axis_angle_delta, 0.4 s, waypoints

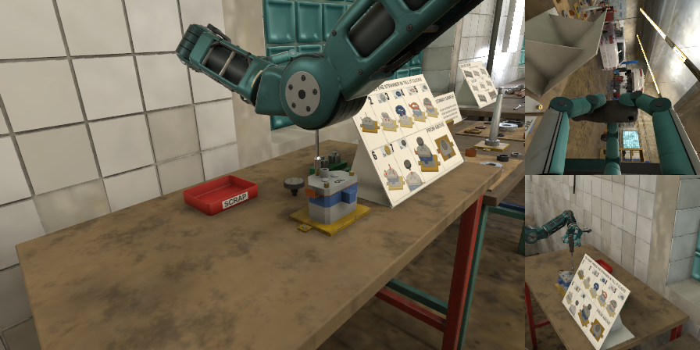R 542 -123 298, -37 -93 -7, -57 16 81, 30, tips 0 -20 150, 18 10 150, -26 15 150. Base. Camera 31 353 346, 79 -51 -34, -56 -82 -8

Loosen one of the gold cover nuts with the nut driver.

position: -0.2 -0.2 0.0; rotation: 0.05 -0.01 -1.00 14.9; gripper: 1.6; thumb: -0.2 1.1 -0.6; index: -3.0 -0.4 -1.7; middle: 4.3 -1.6 -2.9
base: 0.0 0.0 0.0
